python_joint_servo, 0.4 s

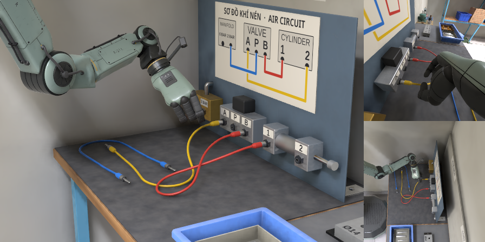R joints -27 23 77 -42 -100 131, 660 120 101, 47 -1 -88, -18 -98 -9, 9, tips 21 36 128, 23 75 131, 8 53 81, -13 50 72. Torso joints 780. Base. Camera -61 -1203 556, 43 85 -29, 89 -46 -2
arm.servo_j([-0.477, 0.405, 1.340, -0.725, -1.741, 2.284])
arm.gripper.move(0.009)
arm.move_thumb(0.021, 0.036, 0.128)
arm.move_index(0.023, 0.075, 0.131)
arm.move_middle(0.008, 0.053, 0.081)
arm.move_ring(-0.013, 0.050, 0.072)
torso.move(0.780)
base.move(0.000, 0.000, 0.000)

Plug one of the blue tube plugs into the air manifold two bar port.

arm.servo_j([-0.571, 0.272, 1.497, -0.751, -1.947, 2.547])
arm.gripper.move(0.010)
arm.move_thumb(0.022, 0.035, 0.129)
arm.move_index(0.023, 0.077, 0.131)
arm.move_middle(0.008, 0.053, 0.089)
arm.move_ring(-0.013, 0.049, 0.079)
